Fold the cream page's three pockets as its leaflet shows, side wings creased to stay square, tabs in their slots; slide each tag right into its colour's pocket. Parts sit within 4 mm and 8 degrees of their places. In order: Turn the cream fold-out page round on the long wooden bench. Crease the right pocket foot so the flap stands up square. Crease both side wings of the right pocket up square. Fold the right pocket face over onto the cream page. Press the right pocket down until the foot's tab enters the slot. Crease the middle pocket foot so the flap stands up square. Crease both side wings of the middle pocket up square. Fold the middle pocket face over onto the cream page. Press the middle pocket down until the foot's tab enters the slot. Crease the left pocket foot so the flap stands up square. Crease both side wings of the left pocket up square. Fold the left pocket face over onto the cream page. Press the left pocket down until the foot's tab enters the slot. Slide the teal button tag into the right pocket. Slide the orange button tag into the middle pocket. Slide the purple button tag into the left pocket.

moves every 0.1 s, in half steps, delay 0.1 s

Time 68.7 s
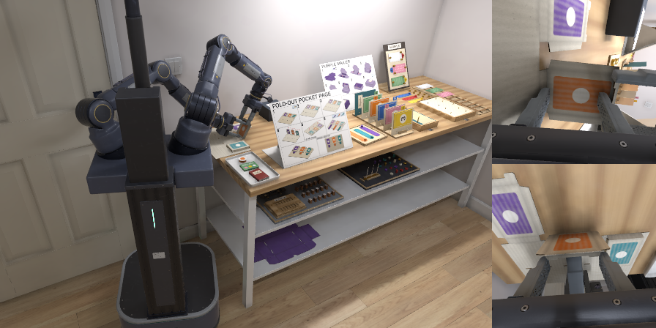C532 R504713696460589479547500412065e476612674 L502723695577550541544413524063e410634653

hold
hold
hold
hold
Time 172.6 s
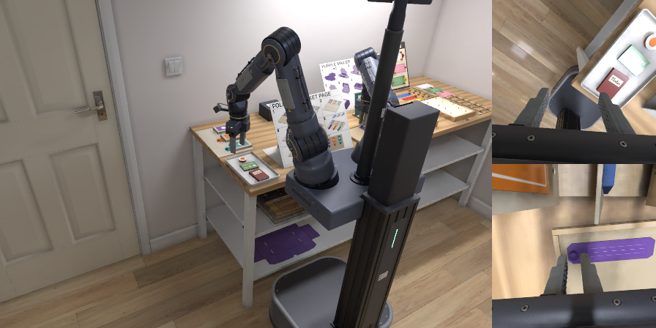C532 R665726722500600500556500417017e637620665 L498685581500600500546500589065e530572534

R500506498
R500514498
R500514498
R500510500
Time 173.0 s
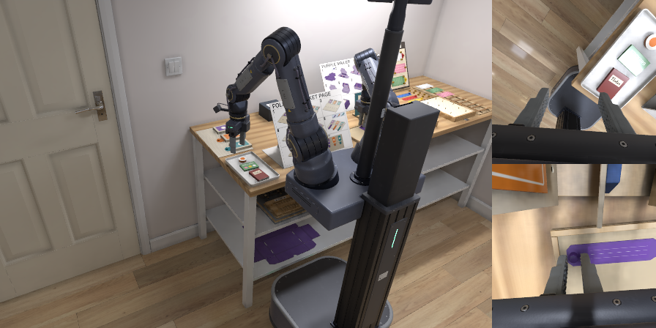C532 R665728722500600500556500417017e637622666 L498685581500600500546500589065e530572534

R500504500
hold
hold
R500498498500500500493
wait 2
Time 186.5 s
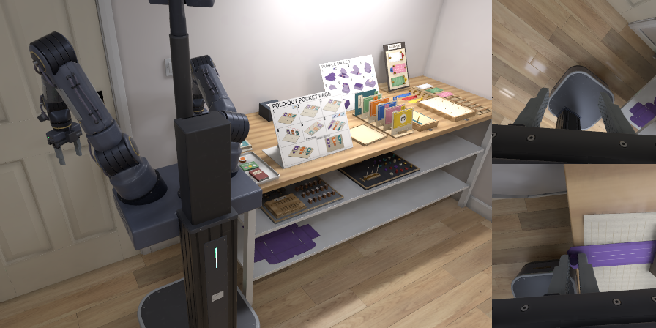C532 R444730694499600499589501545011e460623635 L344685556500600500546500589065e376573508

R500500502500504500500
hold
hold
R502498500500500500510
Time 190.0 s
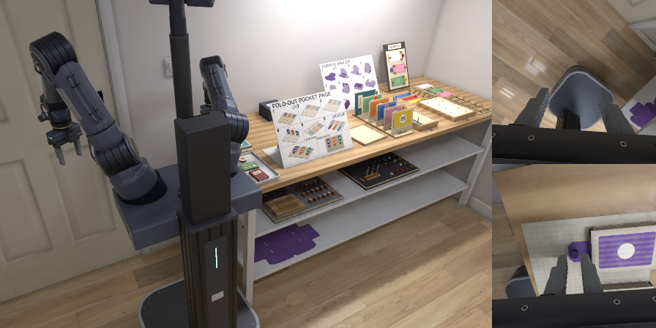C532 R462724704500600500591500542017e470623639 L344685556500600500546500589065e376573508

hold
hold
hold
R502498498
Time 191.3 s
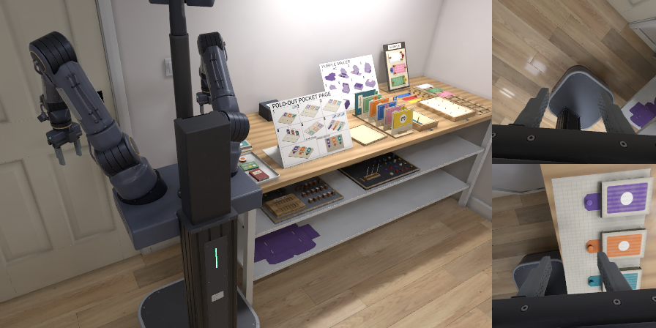C532 R461700682500600501591500542060e471596622 L344685556500600500546500589065e376572509

R492464391
R492468399
R495472415e513460440
R497478429e512470450
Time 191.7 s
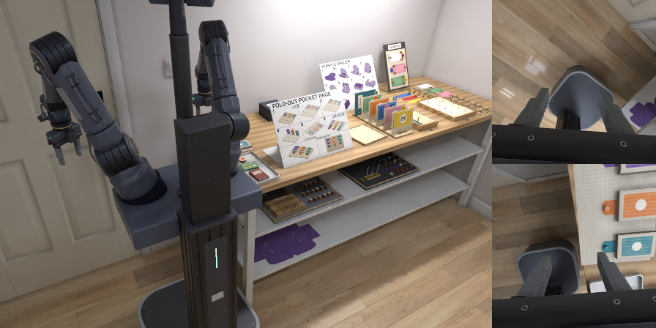C532 R459693659500600501591500542060e475582606 L344685556500600500546500589065e376572509

R498484453e509482467
R500492480
R501498494
hold
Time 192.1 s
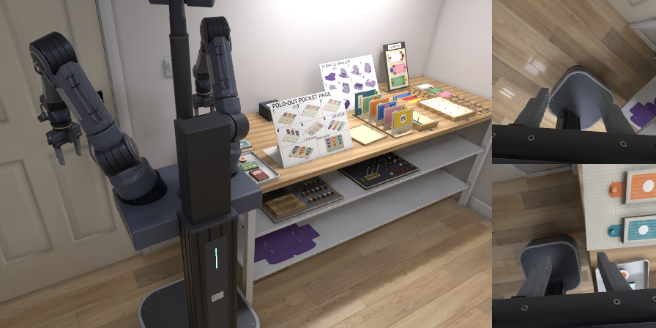C532 R459690651500600500591500542060e477577598 L344685556500600500546500589065e376573509

hold
hold
hold
hold
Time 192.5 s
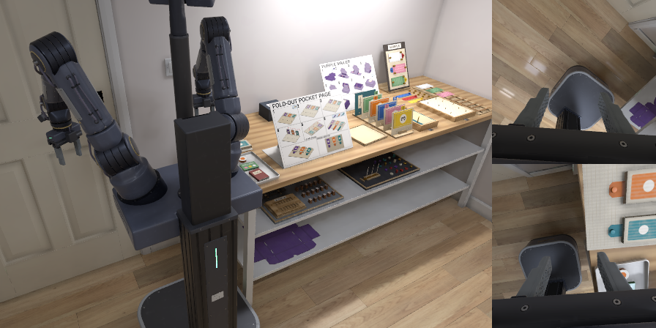C532 R459690651500600500591500542060e477577598 L344685556500600500546500589065e376573509

hold
hold
hold
hold
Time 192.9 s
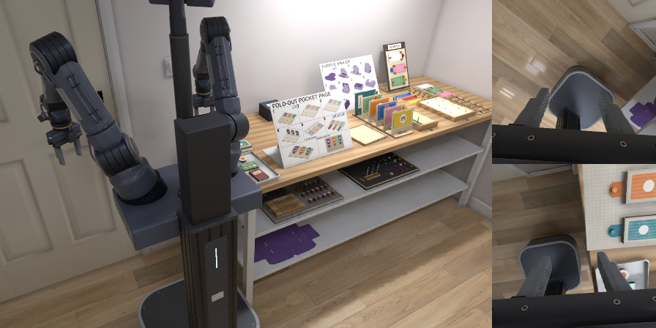C532 R459690651500600500591500542060e477577598 L344685556500600500546500589065e376573509

done
